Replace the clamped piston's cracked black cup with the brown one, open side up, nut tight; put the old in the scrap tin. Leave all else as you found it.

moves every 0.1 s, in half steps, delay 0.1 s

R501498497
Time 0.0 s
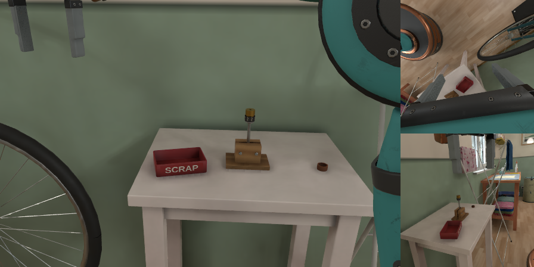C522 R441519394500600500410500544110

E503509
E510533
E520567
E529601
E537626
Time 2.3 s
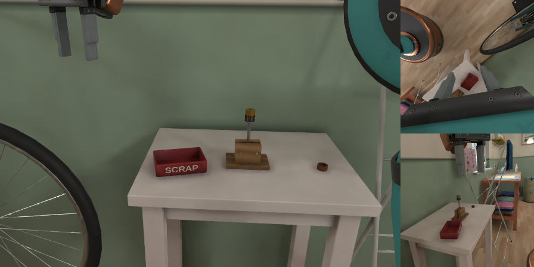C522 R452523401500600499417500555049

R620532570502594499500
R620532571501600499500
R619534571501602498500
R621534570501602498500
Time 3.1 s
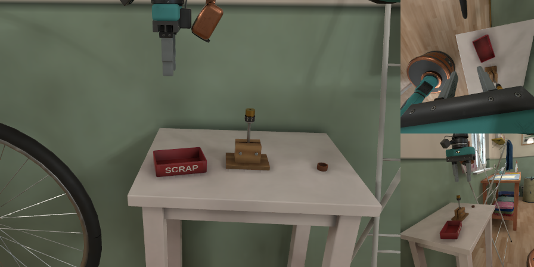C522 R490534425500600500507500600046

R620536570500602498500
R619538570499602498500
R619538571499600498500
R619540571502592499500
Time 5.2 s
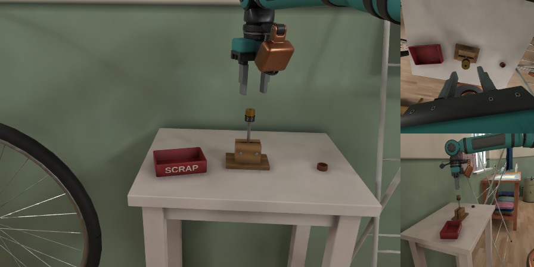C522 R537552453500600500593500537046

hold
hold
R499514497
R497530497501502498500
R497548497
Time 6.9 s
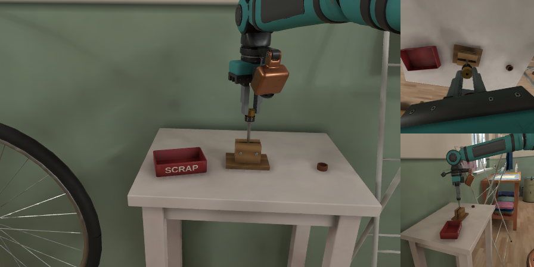C522 R536565453500600500594500534022

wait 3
R501496498500468500500
R501496498500436500500
R501496498500398500500
R499496497500374500500
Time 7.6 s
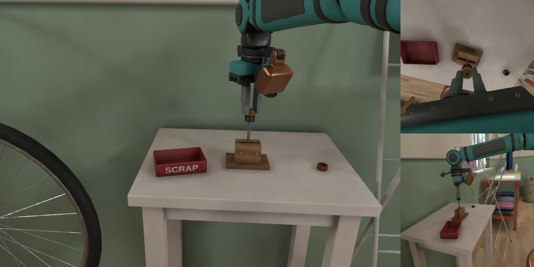C522 R536565453500600500581500558022

R500496497500358500500
R500496497500352500500
R500496496500350500500
R499496496500350500500
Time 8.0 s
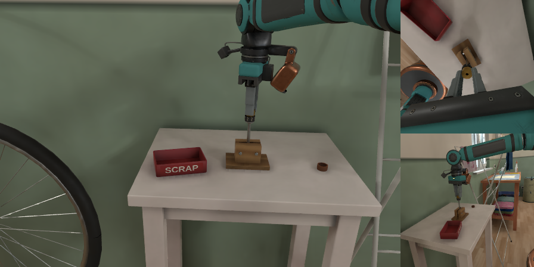C522 R536565453500600500526500597022

R499496494500348500500
R498496494500348500500
R500496494500348500500
R499496493500350500500
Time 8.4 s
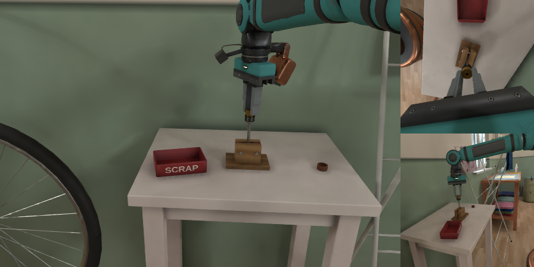C522 R536565453500600500437500578022

R498496493500350500500
R499496493500350500500
R500496491500348500500
R500496492500348500500
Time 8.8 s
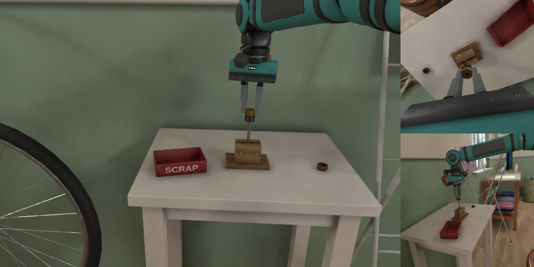C522 R536565453500600500400500506022

R501496492500348500500
R501496492500350500500
R501496492500350500500
R503496492500350500500
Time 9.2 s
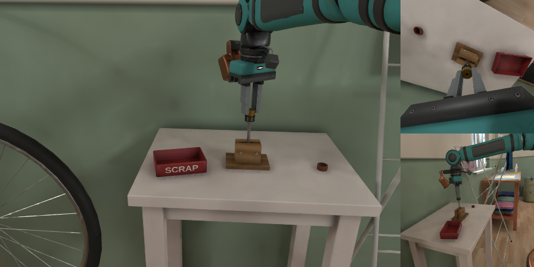C522 R535565453500600500428500430022

R503496491500348500500
R503496493500348500500
R503496492500348500500
R503496493500350500500
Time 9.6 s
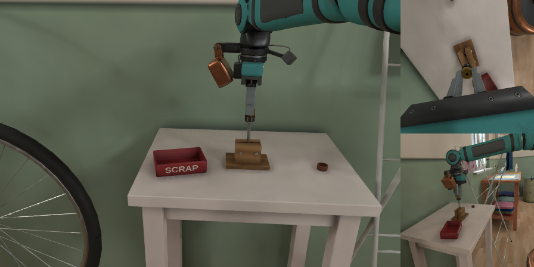C522 R535564453500600500493500400022

R504496494500350500500
R503496495500350500500
R504496495500350500500
R504496495500352500500
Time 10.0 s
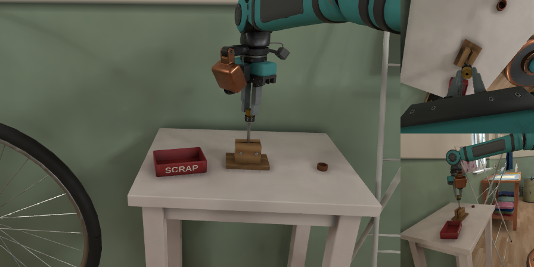C522 R535564453500600500576500435022

R503496497500364500500
R503496496500384500500
R503496497500422500500
R502496498500458500512
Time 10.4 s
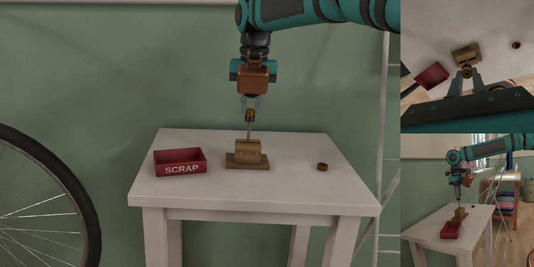C522 R536564453500600500600500497022

hold
hold
hold
hold
hold
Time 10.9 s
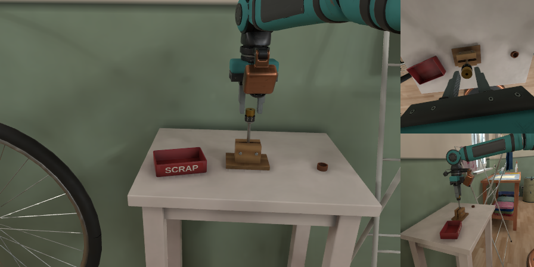C522 R536564453500600500600500504034

R500496496502532500500
R502498496502564500500
R502498496500602500500
R502498498500626500500
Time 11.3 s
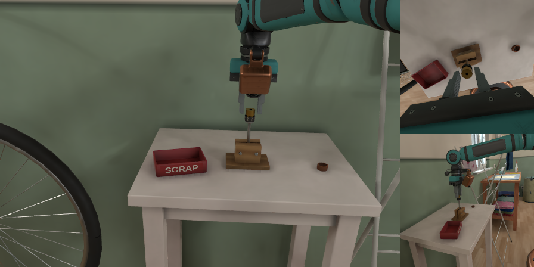C522 R536564452500600500599500485034

R500498498500642500500
R499496498500648500500
R500496497500650500500
R501498499500652500500
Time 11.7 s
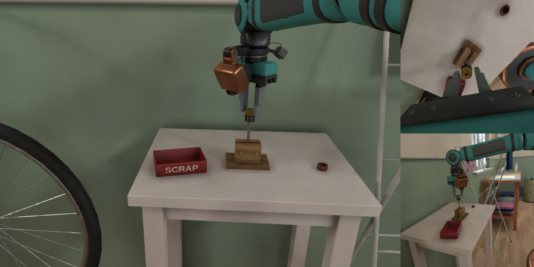C522 R536564453501600499552499415034

R502498497502652501500
R501498496502652501500
R501498496502650500500
R500498498500650500500
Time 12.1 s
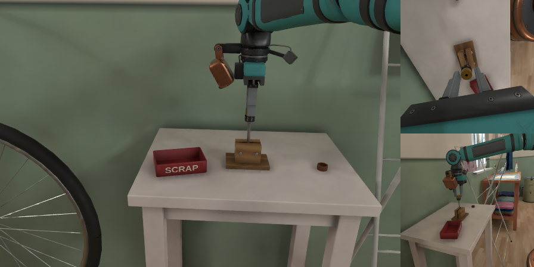C522 R536564452500600500471500404034

R499498498500650500500
R501498497500652500500
R500496497502652499500
R502496497501652498500
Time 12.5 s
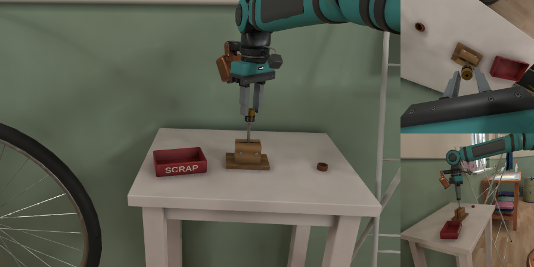C522 R536565453500600499415499448034

R501496498501650498500
R500498498500650500500
R500498498500650500500
R500498498500650500500
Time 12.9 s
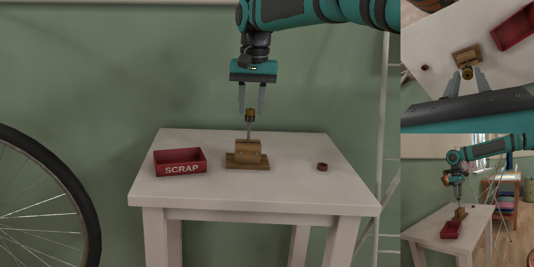C522 R536565453500600499407500538034

R501498497502652499500
R501498497502652499500
R500498497501652499500
R501498498500650500500
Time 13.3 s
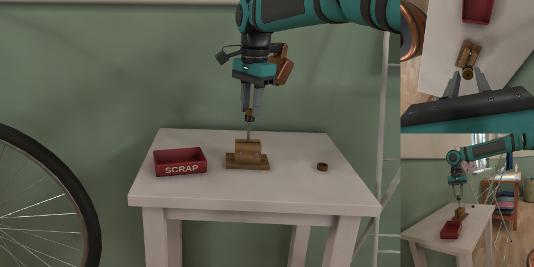C522 R536565453500600500456500590034

R501498498500650500500
R502496498500650500500
R502496496500650500500
R501496498500648500500
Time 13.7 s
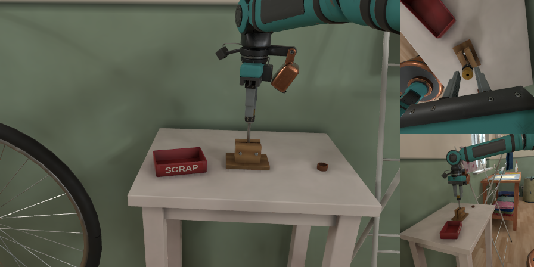C522 R536565453500600500537500593034

R501498497500636500500
R500498497500616500500
R500498497500578500500
hold
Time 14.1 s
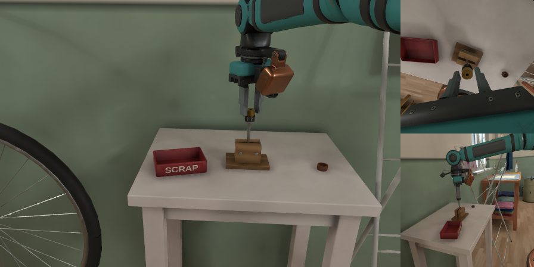C522 R536565453501600500589499545034

hold
hold
hold
R501496498500500500466
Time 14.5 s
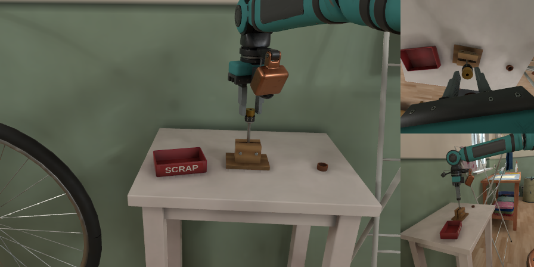C522 R536565453501600500594500534034

hold
hold
hold
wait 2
R501498496500470500500
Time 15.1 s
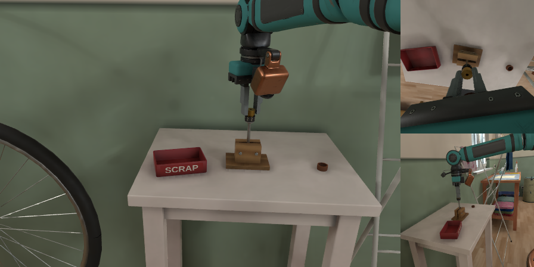C522 R536565453501600500594499534023

R501498496500436500500
R501498498500398500500
R499496497499372502500
R500496497499358502500
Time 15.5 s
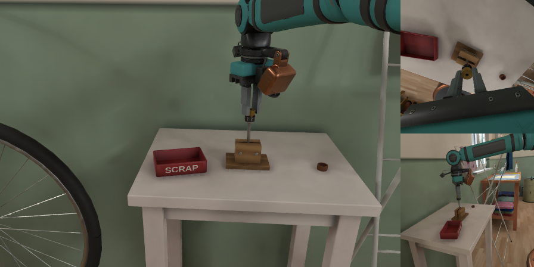C522 R536565453501600500570500571023

R499496496499350501500
R499496496498348501500
R499496496498348501500
R499496494498348500500
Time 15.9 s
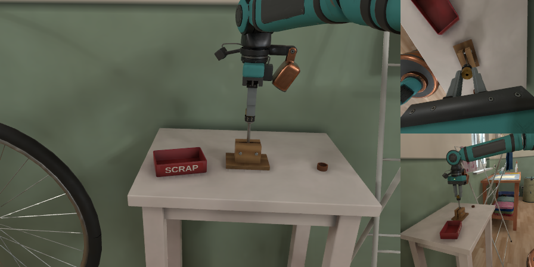C522 R536565453500600500506500600023

R498496494498348500500
R500496494498348500500
R499496493498348499500
R501496493498348499500
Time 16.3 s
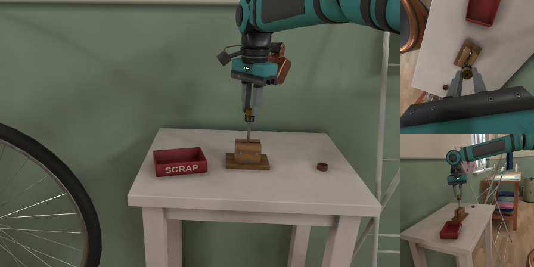C522 R536565453500600500430500572023

R499496493497348500500
R501496493497348499500
R500496492498348499500
R501496492498348498500
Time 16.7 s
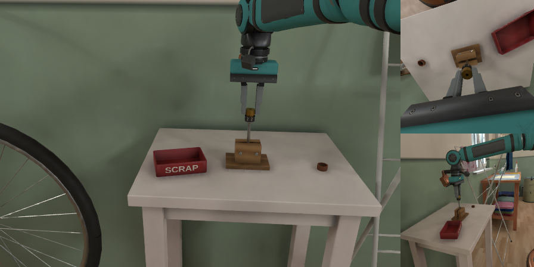C522 R536565453500600500401500486023

R501496492498348498500
R503496492499348497500
R502496492499348497500
R503496491499348499500
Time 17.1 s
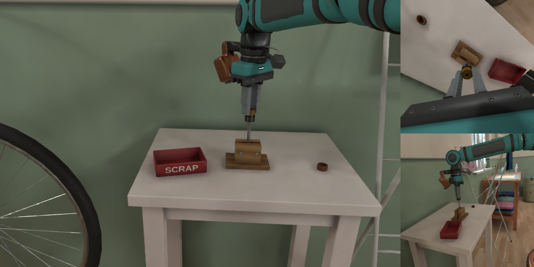C522 R535565453500600500443500418023

R503496493499348498500
R504496494499348498500
R503496493500348498500
R504496494500346498500
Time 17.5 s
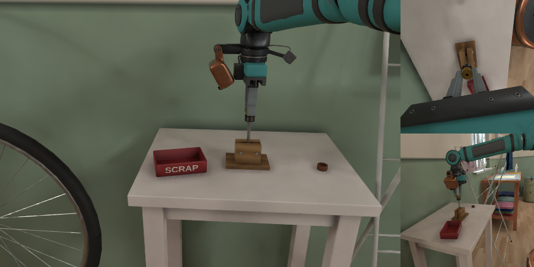C522 R535565453500600500523500403023

R503496495500346498500
R504496495500348500500
R504496495500350500500
R503496497500364500500
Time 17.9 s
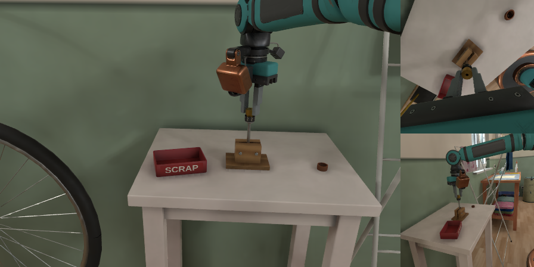C522 R536565453500600500588500452023

R503496496500384500500
R501496497500422500500
R502496498500458500510
hold
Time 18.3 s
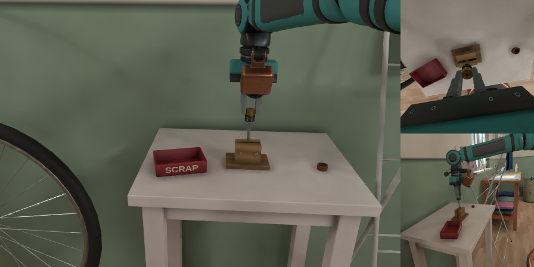C522 R536565453500600500600500499025

hold
hold
hold
hold
R500498496502530500500
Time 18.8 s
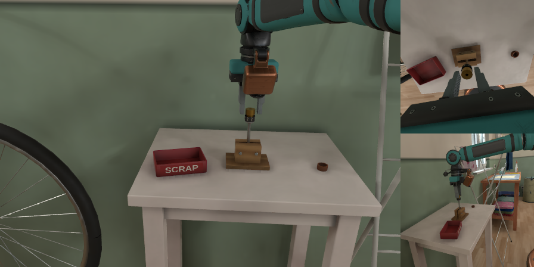C522 R536565453501600500600499503033

R500498496502562500500
R502496496502602500500
R502496498500626500500
R501496498500642500500
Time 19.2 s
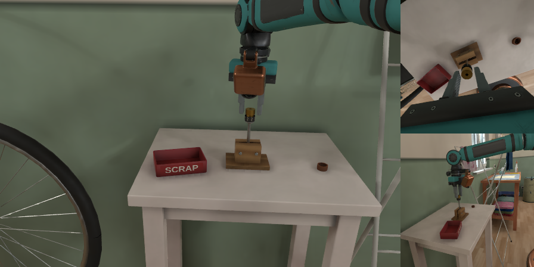C522 R536565452501600500595499468033

R501498497500648500500
R500498497502650499500
R500496497503650500500
R501496498502650501500
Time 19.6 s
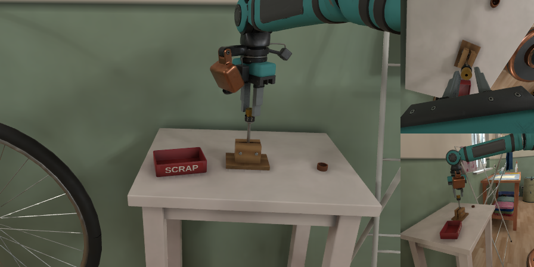C522 R536565453501600500543499410033

R501496498502652501500
R502498498500652500500
R502498498500652500500
R501498496502650499500
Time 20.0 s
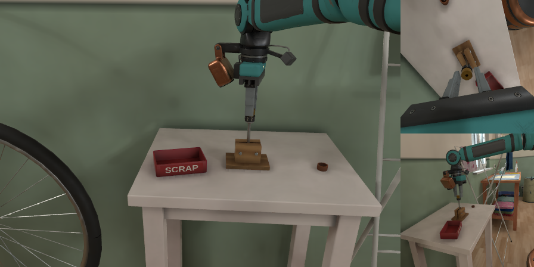C522 R536565453501600499461500408033

R500496496502650499500
R500496497502650499500
R500496497500650500500
R501498498500652500500
